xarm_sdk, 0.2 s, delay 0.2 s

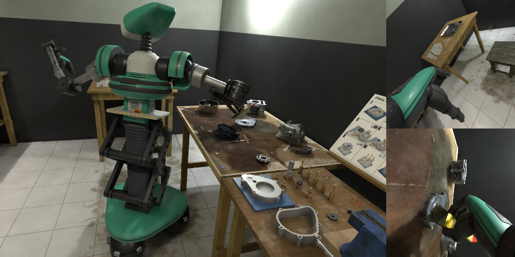R 358 -503 88, -26 -69 -67, 94 -35 1, 37, tips 15 20 124, 20 71 125, 4 72 125, -12 66 121, -28 67 109. L 242 677 227, 0 0 -100, -100 0 0, 96, tips 15 12 123, 21 -106 124, 4 -106 125, -13 -107 122, -28 -104 102. Base. Camera -1135 -585 581, 89 22 -39, 27 -96 6
right.set_servo_cartesian([357.6, -502.6, 88.1, 179.5, 47.7, 69.2])
right.set_gripper_position(325)
right.move_thumb(14.9, 19.7, 124.5)
right.move_index(20.0, 71.3, 125.3)
right.move_middle(3.7, 71.6, 125.4)
right.move_ring(-12.0, 65.8, 121.3)
right.move_little(-27.7, 67.5, 109.3)
left.set_servo_cartesian([242.0, 677.0, 227.3, -179.9, -0.1, -90.0])
left.set_gripper_position(850)
left.move_thumb(15.0, 12.0, 123.1)
left.move_index(21.1, -105.7, 124.2)
left.move_middle(4.0, -106.2, 125.3)
left.move_ring(-12.6, -106.9, 121.5)
left.move_little(-28.1, -104.4, 102.2)
base.move(0.0, 0.0, 0.0)

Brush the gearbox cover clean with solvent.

right.set_servo_cartesian([356.7, -504.5, 69.5, 179.5, 47.8, 68.7])
right.set_gripper_position(196)
right.move_thumb(16.5, 58.7, 110.5)
right.move_index(20.7, 49.1, 119.0)
right.move_middle(4.3, 58.8, 121.2)
right.move_ring(-11.6, 61.7, 120.2)
right.move_little(-27.6, 67.4, 109.3)
left.set_servo_cartesian([242.0, 677.2, 227.1, -179.9, -0.1, -90.0])
base.move(0.1, 0.0, 0.0)
